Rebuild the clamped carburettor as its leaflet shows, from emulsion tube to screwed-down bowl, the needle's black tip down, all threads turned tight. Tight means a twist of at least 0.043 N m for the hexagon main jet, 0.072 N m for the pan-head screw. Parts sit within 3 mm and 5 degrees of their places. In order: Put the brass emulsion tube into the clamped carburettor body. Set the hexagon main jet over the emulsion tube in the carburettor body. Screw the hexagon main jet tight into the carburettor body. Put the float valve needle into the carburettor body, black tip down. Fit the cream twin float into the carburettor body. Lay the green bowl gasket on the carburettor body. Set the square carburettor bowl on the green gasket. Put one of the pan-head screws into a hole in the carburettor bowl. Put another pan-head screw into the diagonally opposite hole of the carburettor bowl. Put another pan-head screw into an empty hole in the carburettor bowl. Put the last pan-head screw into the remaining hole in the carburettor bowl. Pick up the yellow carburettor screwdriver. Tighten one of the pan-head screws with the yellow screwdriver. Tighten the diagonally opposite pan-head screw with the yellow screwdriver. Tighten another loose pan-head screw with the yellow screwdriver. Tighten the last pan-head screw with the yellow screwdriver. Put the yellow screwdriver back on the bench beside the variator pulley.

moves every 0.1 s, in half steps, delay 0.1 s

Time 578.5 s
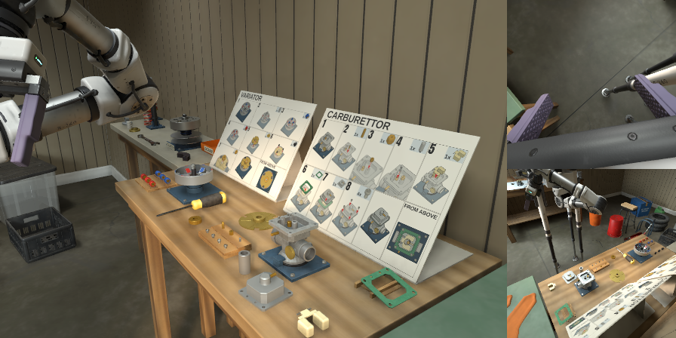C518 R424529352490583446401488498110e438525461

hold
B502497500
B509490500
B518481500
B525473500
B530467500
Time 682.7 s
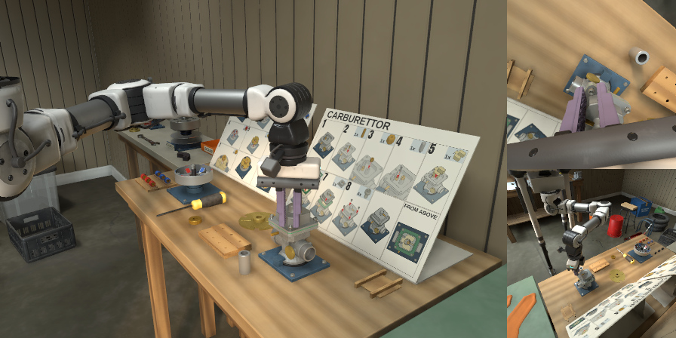C518 R515585429500600500403500523016e435531471

R472432561504444499500
R465446584504430499500
R460464595504426501500
R456478600506426501500e436482509
R454486602506428501500e443490506
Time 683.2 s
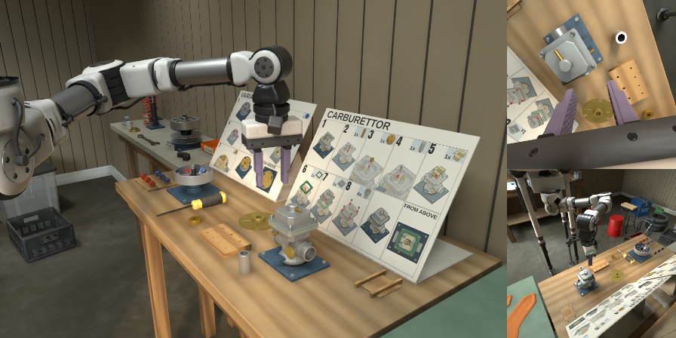C518 R506572451498600504407500463052e420523473

R454492602505430503500
R454496602505432503500
R452504601503432503500
R452508601503432503500
R452512599503434505500
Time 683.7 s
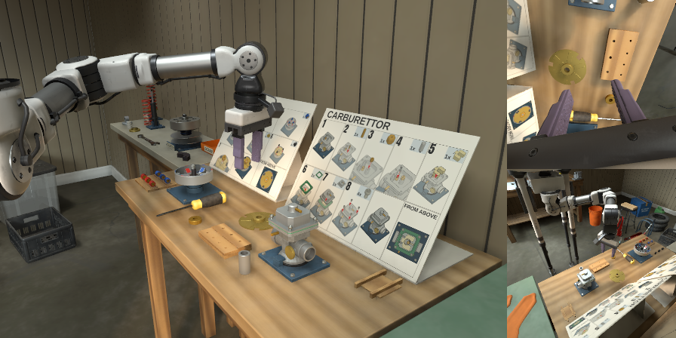C518 R493572478492600504449500414052e408521474

R455516598503436505500
R455524598503436505500
R455528596503434505500
R456536592501436504500
R459544591501438504500
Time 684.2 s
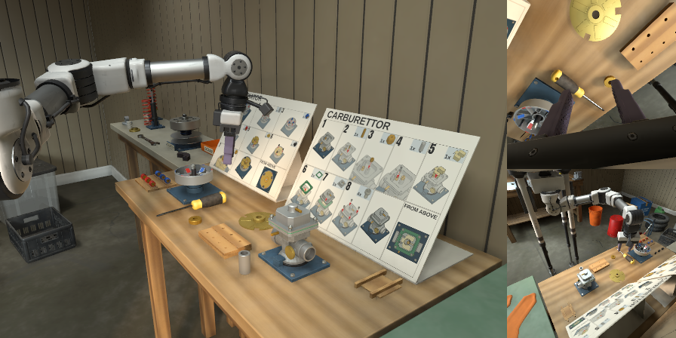C518 R481579503486599498507499400052e404523474

R462554585501440504500
R467564574501446502500
R474574555501462502500
R482576539502478500500
R493562519
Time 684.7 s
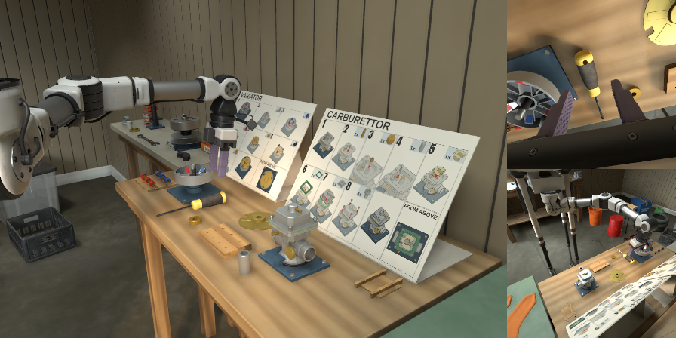C518 R472596521484598491547500412052e407533475

R499544506
R502522500500502500500
hold
hold
hold
R495520495
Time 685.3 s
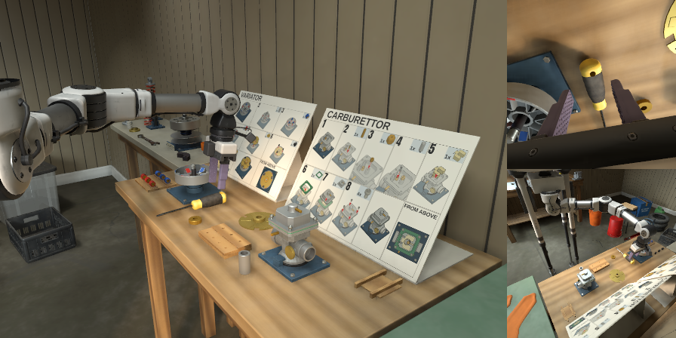C518 R472602521485598491548500412052e407536476

R492538490500502500500
R494544492500504500500
R498538500
R500534500
R500530500
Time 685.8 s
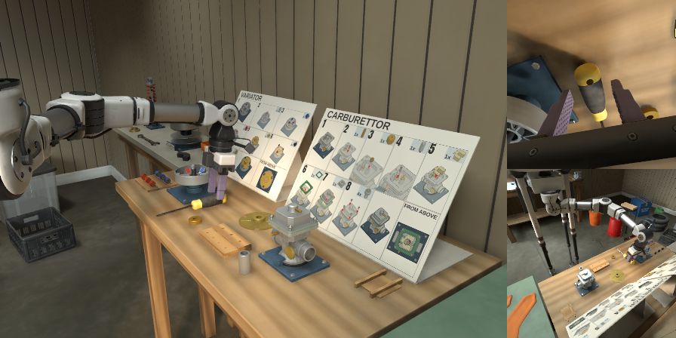C518 R471611520485598492546500411052e406540476

R500518500
R500506500
hold
R498500500500500500460
R500500500500500500460
R500500500500500500460
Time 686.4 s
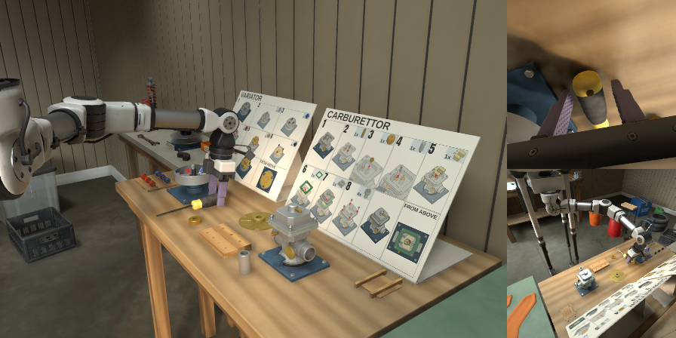C518 R471615520485598492546500411051e406542476

hold
R500500502500500500463
hold
R500500500
hold
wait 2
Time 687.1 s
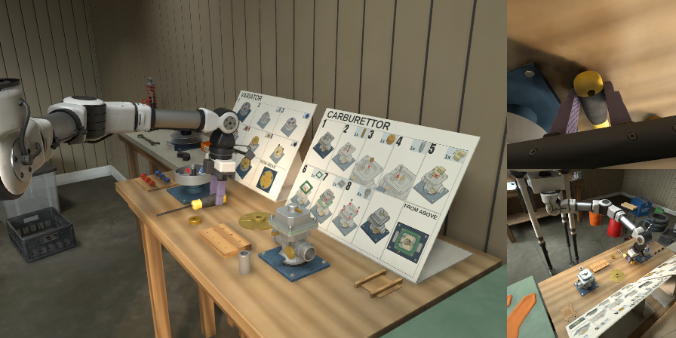C518 R471615520485598492546500411033e406542476

hold
R500470500
R503440497500498498500
R518416486504498493500e487466501
R536408472507498487500
R556416458509498482500
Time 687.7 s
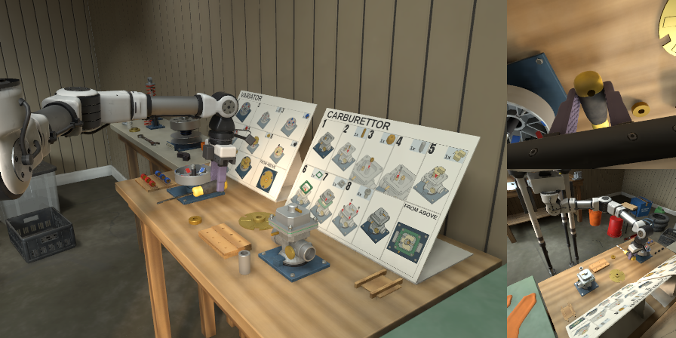C518 R475599517490599495547500412033e403535475

R568428451510498478500
R579442441512498478500
R583452438512498476500
R588462436512498476500
R589470434513498474500
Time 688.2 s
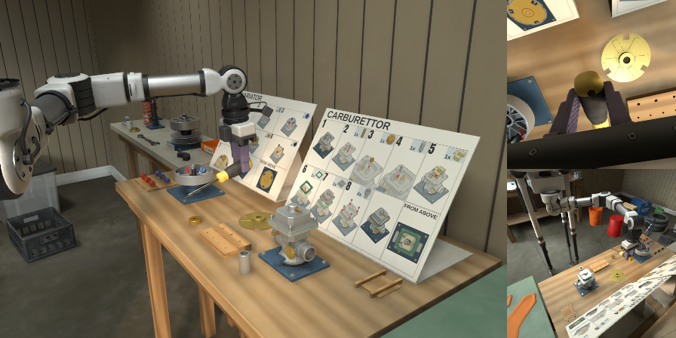C518 R496584503511599507549500413033e403529475

R591478432513498474500
R591482432513496474500
R591492432515496475500
R586502435515498475500e535512501
R569522447511500480500e535520501
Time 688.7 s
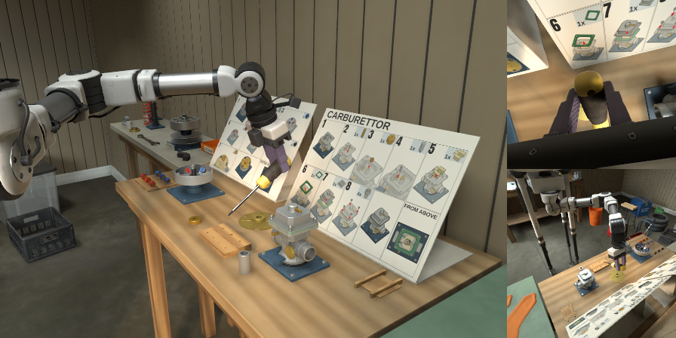C518 R520580485533592520552500415033e411529475

R545538462507500487500e527524501
R514542477e506524501
R486534480500500500506
R462502478494500507500
R450470471490500516500
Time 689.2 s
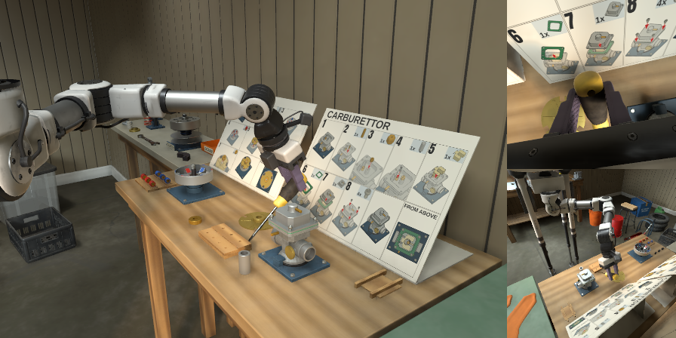C518 R523588478537590523553500415033e413533475

R441454465485498525500
R440452460483500527500
R434456459483500529500
R432464458483500529500
R436474461483500525500
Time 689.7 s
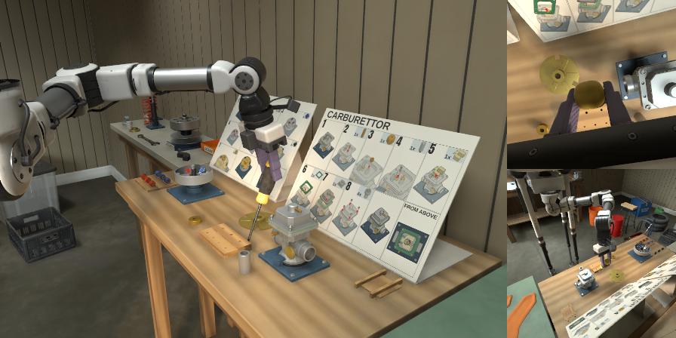C518 R506576467515598509553500415032e408523474

R443484465486500523500
R450490469489500520500
R459494473490500516500
R475498485
hold
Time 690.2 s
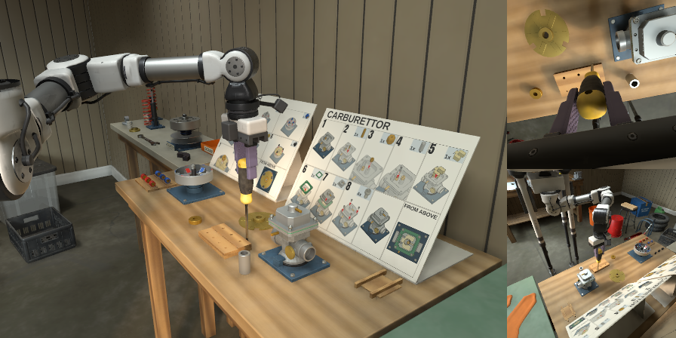C518 R494573460501600500552500415032e405520474

hold
R500498500499500504490
hold
R500500498
hold
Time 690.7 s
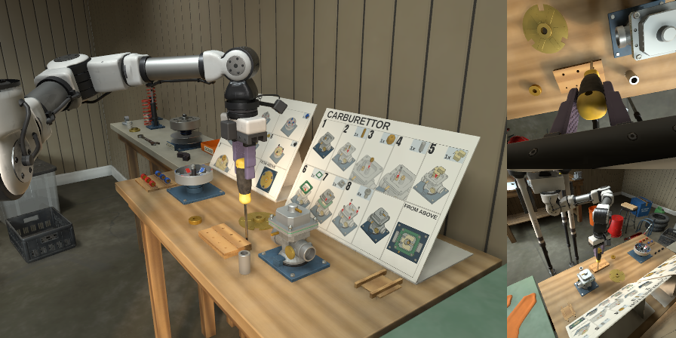C518 R494573460499600500552500415032e405520474

R500500500
hold
hold
hold
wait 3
R503500503500500498500
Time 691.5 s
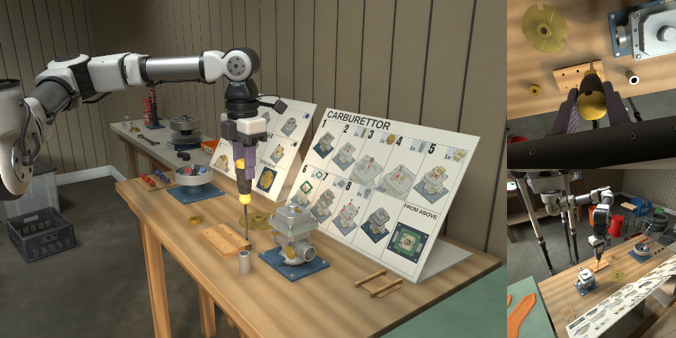C518 R494573460499600500552500415031e405520474

R509500506
R516498510
R520500511
R516504508
R511508507
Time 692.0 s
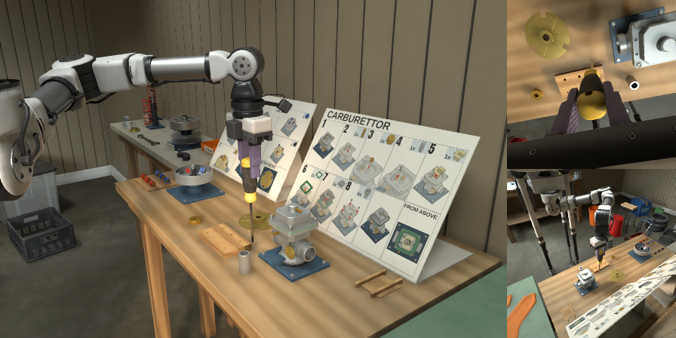C518 R498574462500600500552500415031e408520474

R505510503
R500510500
R500510500
hold
hold
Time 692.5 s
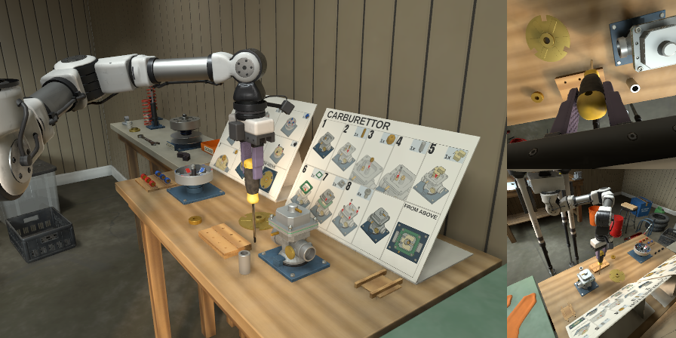C518 R498574462500600500552500415031e409521474

R500480500500498500500
R500448498
R504412491500492500500
R507396481500486500500
R514392470500478500500
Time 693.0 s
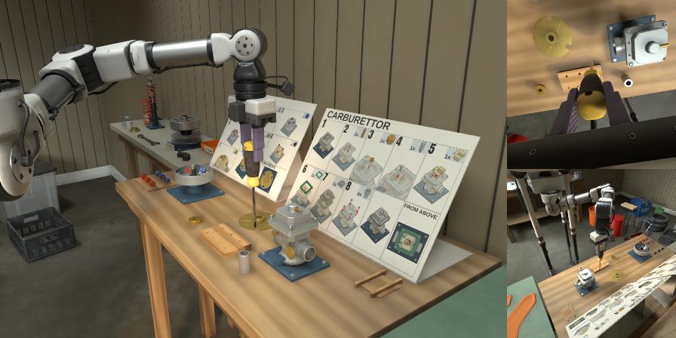C518 R499559460500600500557500418031e410512471

R518400459500472500500
R523416450500466500500
R526436445500462498500
R526466445499462498500e531470483
R523494448498464500500e530484489
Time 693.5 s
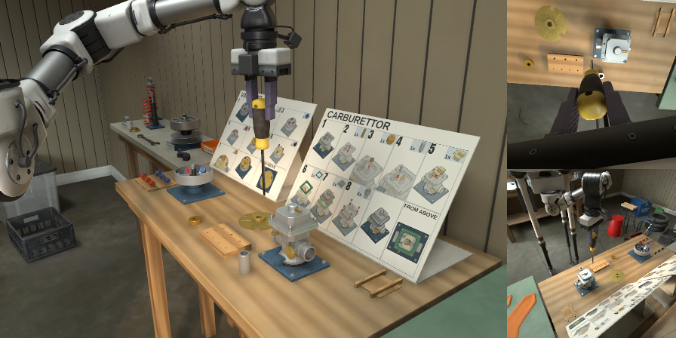C518 R505539448500600500580500440031e418499465

R515516467500476500500e519498497
R506526485e511520507
R501528496e509534515
R500524498498500500500e507532514
hold
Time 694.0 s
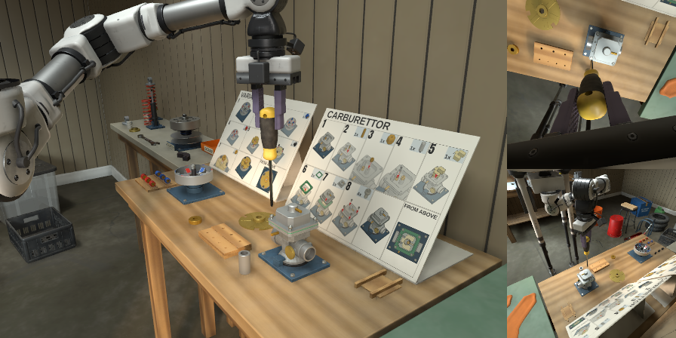C518 R507544443500600500586500449031e422502466

R500504500
hold
hold
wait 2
R498504501
R496510501
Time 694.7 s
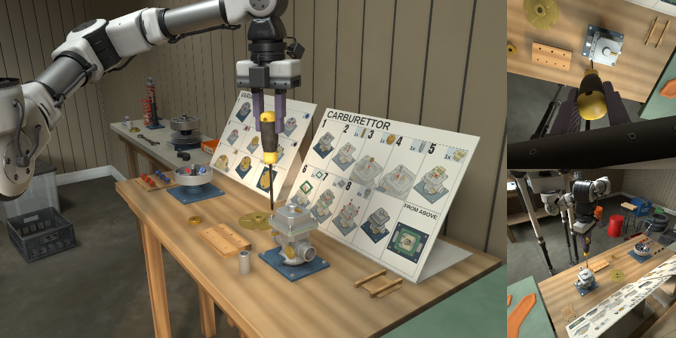C518 R507546443500600500586500449031e422504467

R498512501
R500512500
R500512500
R498512500
hold
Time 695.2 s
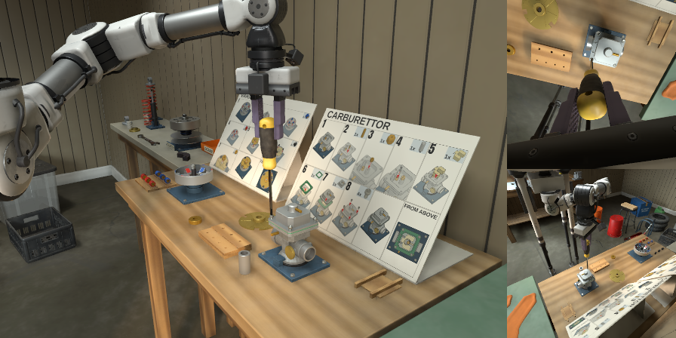C518 R507549443501600500586499449031e421506468

R500506500
hold
hold
R500504500
R502504500500506502500
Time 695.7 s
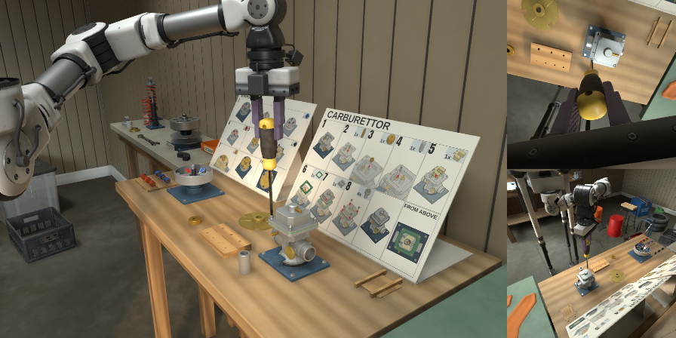C518 R507549443501600500586499449031e421506468

R502504500500534502500
R500504500501564502500
R500504500501588502500
R500504502500602502500
R500502502500608502500e505520505
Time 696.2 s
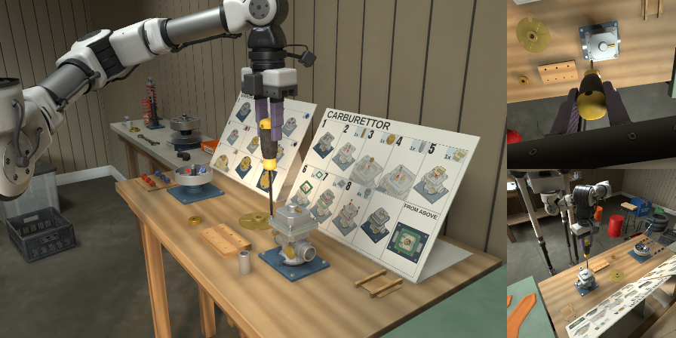C518 R507549443500600500541500409031e423511470

R500502502500608500500e500506502
R500502500502608500500
R500502500501606502500e500500500
R500502500501606502500e500496498
R500502502501606502500e499494498
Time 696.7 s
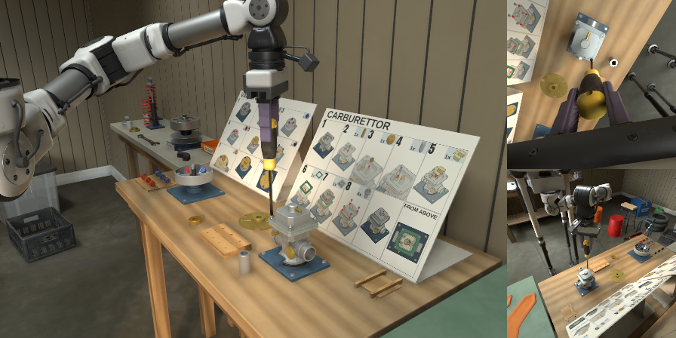C518 R507549443500600500446500416031e423512470

R500502502501608502500e500494498
R501502502501608502500
R500502500502606500500e502498499
R500502500502606500500e500496498
R500502500502608500500e502502500
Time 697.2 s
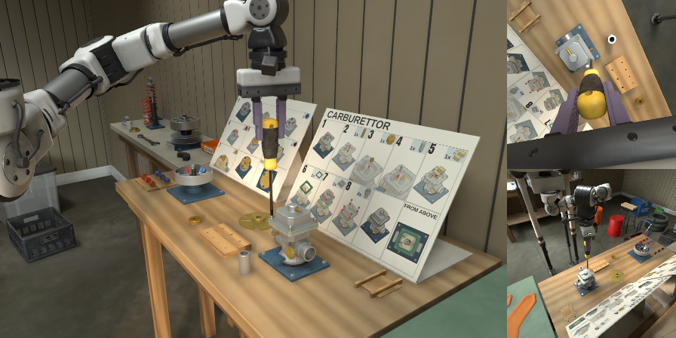C518 R507549443500600499400500499031e423512470

R502502500501608502500e502496499
R502502500502606500500
R500502500502606500500e500500500
R500502500502608500500e500494498
R500502500502608500500
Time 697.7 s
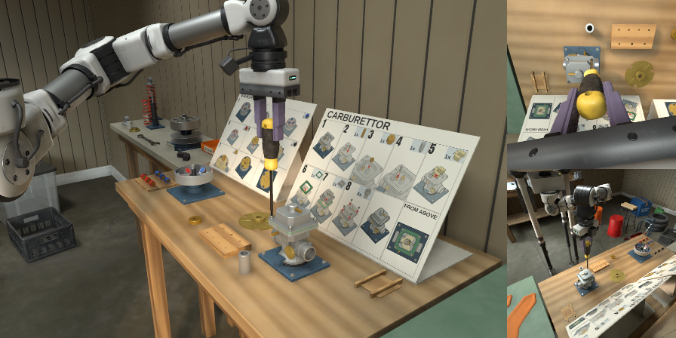C518 R507549443500600500445500583031e424512470

R500502498502606500500
R502500500502596500500e506508501
R502496500500548500500e493476494
R500490500500488500500
R500490500500436498500
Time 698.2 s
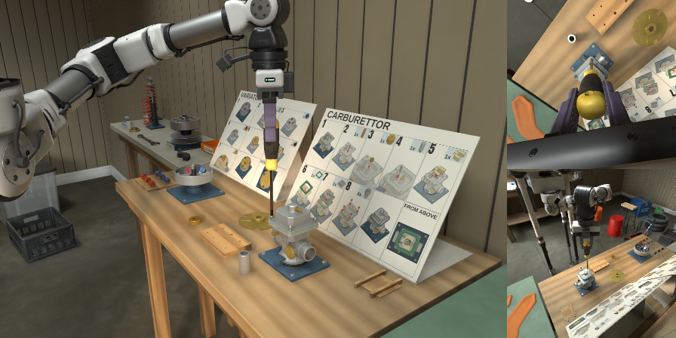C518 R507548443500600500496500600031e424511469

R500494502500402498500
R500498502500390498500e492474492
R500500502498388500500
R500500500498388500500
R500498500498388500500e494480492
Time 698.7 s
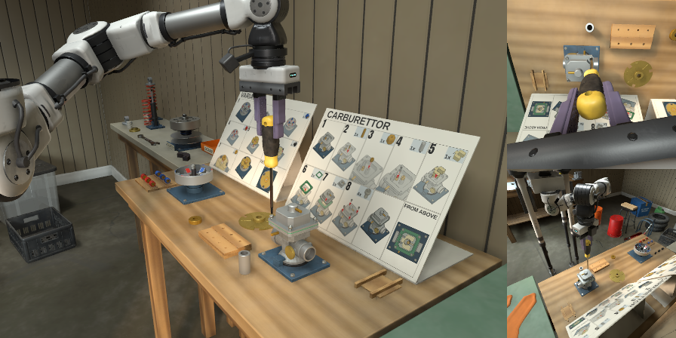C518 R507548443500600500415500553031e422503467

R500498500500388498500e497492497
R500500502500388498500e500502502
R500500502498388500500e500500500
R498500500498388500500e500504502
R498498500500386498500e498500500
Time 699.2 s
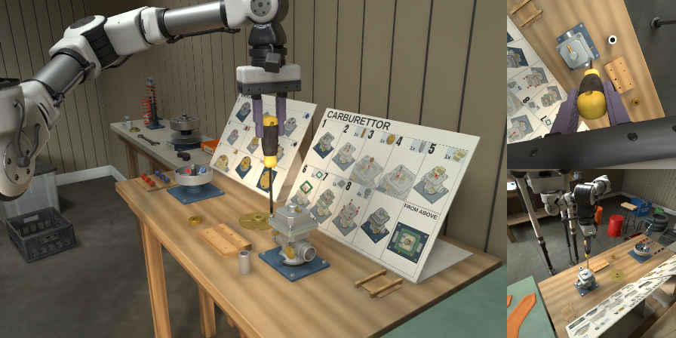C518 R507548444500600500411500454031e421503467

R500500498500386498500e500504502
R500500500498388500500e500500500
R498500500498388500500e500502502
R498498500500388500500e498498500
R500498498500388498500e500502500
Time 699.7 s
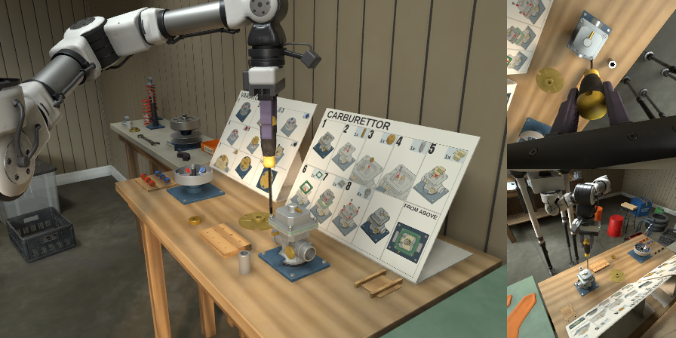C518 R507548444500600500495500400031e421503467

R500500498500388498500e500500500
R500500500498388500500e498496500
R500500500498386500500e499492498
R500500498500386500500e500500500
R500500498500388500500e500498498
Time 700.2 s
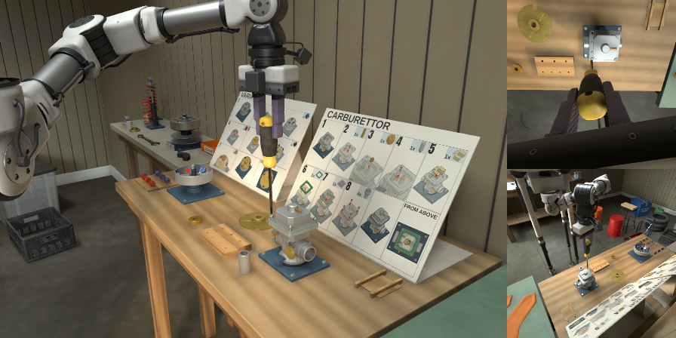C518 R507548443500600500584500446031e421502467

R500500500500392498500e501506502
R500504500500418498500
R500510500500454500500
R500508500500508502500
R500504500500556500500
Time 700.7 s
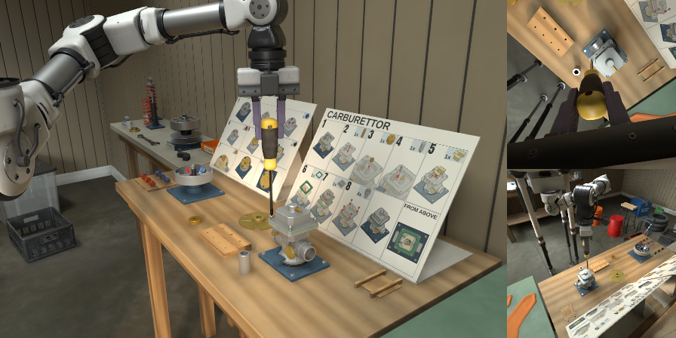C518 R507549443500600500600500497031e421503467

R500502500500590500500
R500502502500606502500e508526508
R500502502501612502500
R498502500502612500500
R498502501500612500500
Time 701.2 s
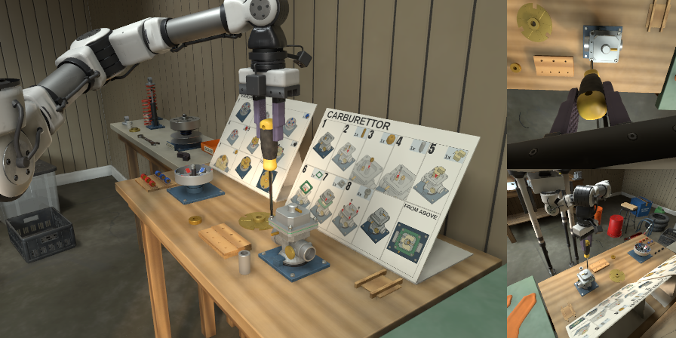C518 R507549443500600500557500418031e423510469

R500502502500612502500e501508502
R501502502501612502500
R500502500501612502500e502504500
R500502500501612502500e502502500
R500502502501612502500e497488497
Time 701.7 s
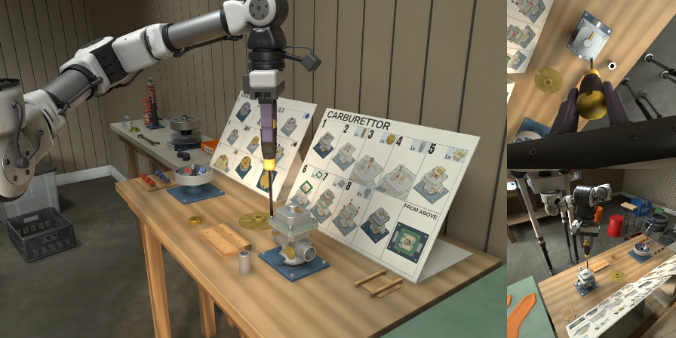C518 R507549443500600500458500409031e424512470

R500502502501612502500
R500502502501612502500e499494498
R502502500501614502500
R500502500502614500500e504504501
R500502500502612500500e500494498
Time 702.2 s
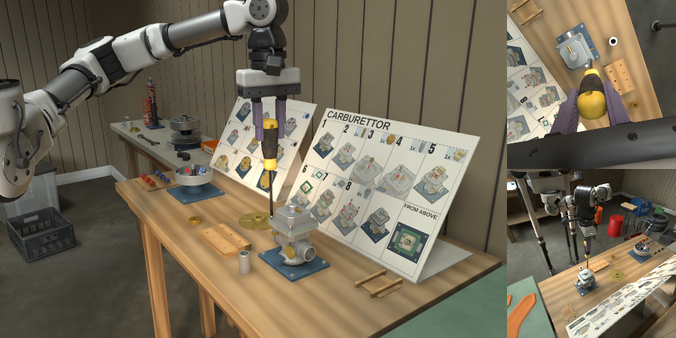C518 R507549443500600500400500491031e424513470

R500502500502612500500
R502502500501612502500e500494498
R502502500501612502500e502494499
R500502500502612500500e502504500
R500502498502614500500e500500500
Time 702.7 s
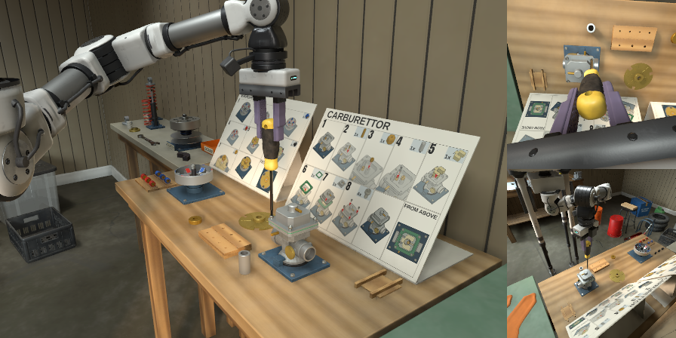C518 R507549443500600500442501581031e424512470

R500502498502614500500
R500502498502604500500
R500502500502566500500
R502502500500524500500
R500502502500504500500
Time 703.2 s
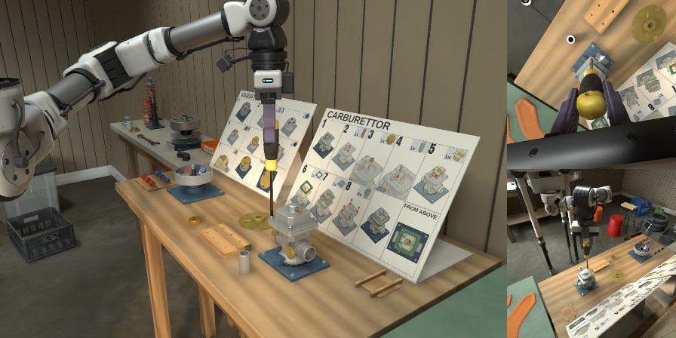C518 R507549443500600500509500600031e425515470

hold
R500502500
R500500500500496500500
R500496500500482500500
R500490500500462500500
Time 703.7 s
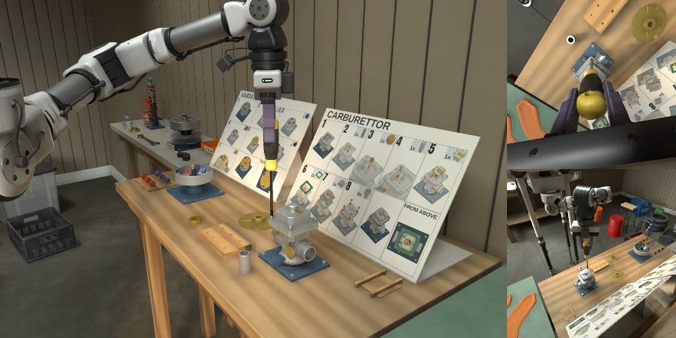C518 R507549443500600500507500600031e425515471

R500490500500432500500e492468492
R500494502500404498500
R500498502500390498500
R500500500499388498500
R500500500498388500500
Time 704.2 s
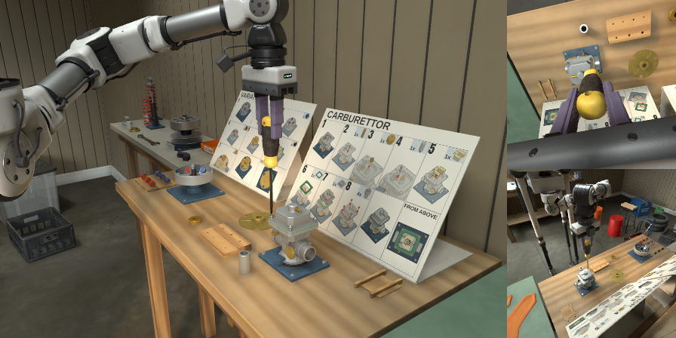C518 R507548443500600500428500570031e422506468

R498498501498388500500e492478492
R498498501499386498500e495490497
R500500500499386498500e495490497
R500500500500388500500e500496498
R500500500500388500500e500496498
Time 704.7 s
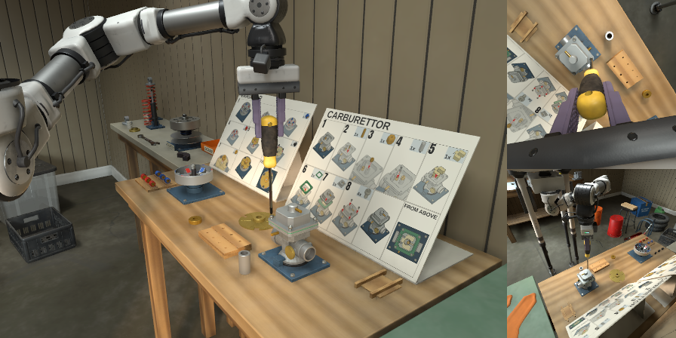C518 R507548443500600500404500473031e421502467

R500500500499388498500e500504502
R498498500499388498500e498500501
R498500500498388500500e501506502
R500500500500388500500e500498498
R500500498500388500500e502502500
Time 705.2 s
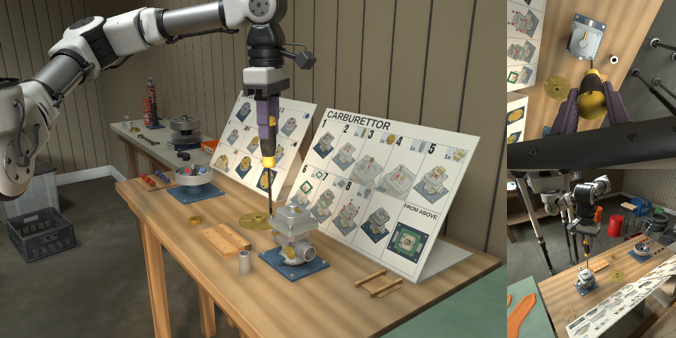C518 R506548443500600500465500406031e421503467

R500498498500386498500e500498500
R500498500499386498500e500504502
R500500500498388500500e498500500
R500500500498388500500e502504500
R500500498500388500500
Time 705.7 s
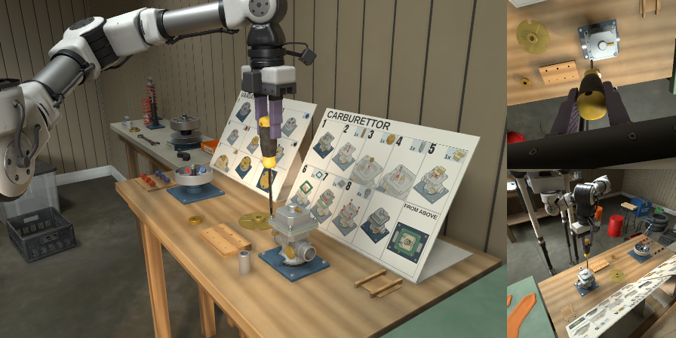C518 R507548443500600499571500430031e421503467

R500500498500388500500e500498500
R500500500500392500500e500498500
R500506500500416500500e500504502
R500510500500452500500e504520507
R500508500500508500500e505534514
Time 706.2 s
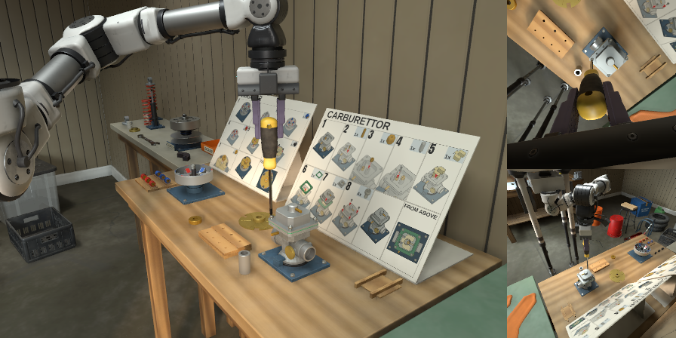C518 R507549443500600500600500501031e421502467

R500504500500558500500e506526510
R500502500500590500500
R500502500502606500500
R500502500501612502500
R500502502500612502500e507520506
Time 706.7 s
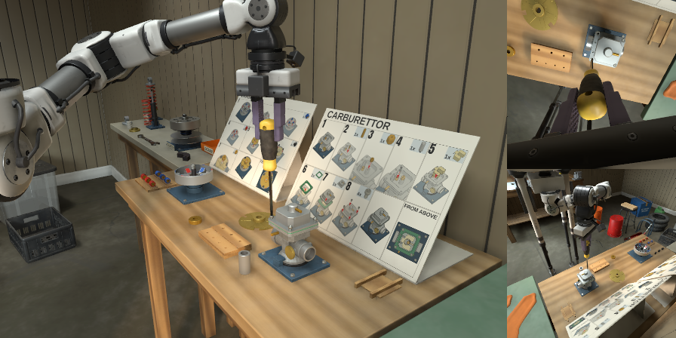C518 R507549443500600500579500439031e423510469

R500502502500612502500e496500501
R498502501500612502500
R500502500501612502500e498498500
R500502500501612502500e500500500
R500502500501612502500e500494498
